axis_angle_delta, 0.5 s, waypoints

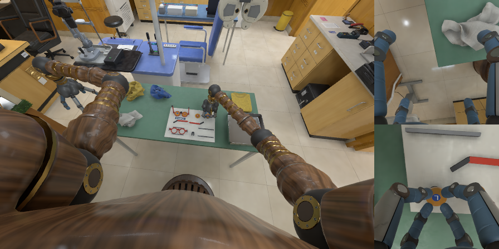R 722 -73 53, 0 0 -100, 64 76 0, 28, tips 0 -24 177, 27 -1 177, 0 24 176, -24 0 177. L 551 804 262, 0 0 -100, 59 -81 0, 195, tips 0 110 179, 110 0 179, 0 -110 179, -110 0 179. Camera 104 13 946, 48 7 -87, 15 -99 0

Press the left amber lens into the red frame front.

right position: -0.1 0.1 0.4; rotation: -0.20 0.97 -0.10 0.1; gripper: 2.6; thumb: 0.0 0.1 -0.1; index: -0.4 0.1 -0.2; middle: 0.0 -0.3 -0.1; ring: 0.5 0.0 -0.2
left position: 0.0 0.0 0.0
